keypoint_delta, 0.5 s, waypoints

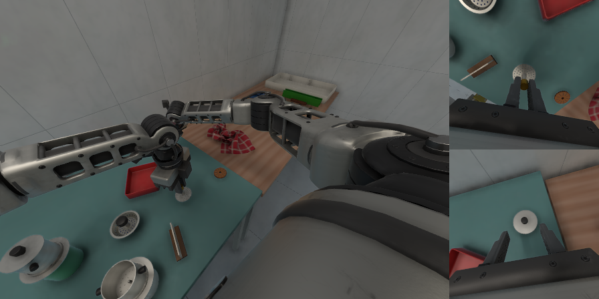R -248 426 526, -44 80 40, 67 0 74, 58. L -135 399 249, -1 100 1, 25 0 97, 14. Base. Camera 510, 0 70 72, 100 0 0

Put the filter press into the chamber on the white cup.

R500500500 L468420402490501491511500504 B500500500
